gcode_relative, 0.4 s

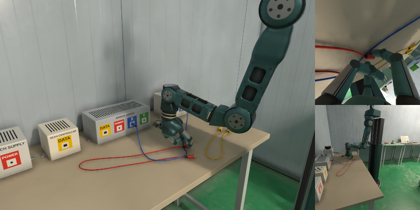R 373 -57 836, -34 -41 -85, -53 -66 53, 34, tips 0 29 106, 21 12 153, -20 12 152. Base. Camera 33 744 1324, 48 -81 -33, -86 -51 0

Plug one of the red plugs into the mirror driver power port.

G91 G1 X0.6 Y0.2 Z-4.7 A0.0 B0.0 C0.0 S33.9
